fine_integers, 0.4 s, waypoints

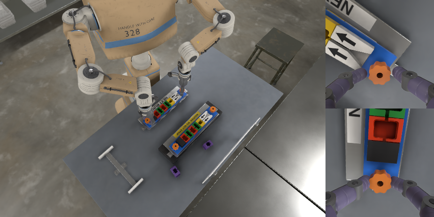R 404 -163 53, 0 0 -100, 95 32 0, 21, tips 0 -18 145, 0 19 146. L 330 101 54, 0 0 -100, -79 61 1, 34, tips 0 25 146, 0 -25 146. Base. Camera 862 -329 1062, -42 24 -88, 49 87 0
40400,-16312,5281,-18329,-25475,8,2080,0,-1836,14524,0,1904,14594,32990,10147,5413,13851,-28168,-91,3353,0,2518,14584,0,-2495,14641,0,0,0

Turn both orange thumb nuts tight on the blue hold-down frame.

40522,-16323,5433,-24277,-20002,-11,1090,0,-1956,14530,0,1998,14595,32976,10230,5470,20531,-23707,-88,2380,0,2018,14584,0,-1995,14641,3,-2,-1
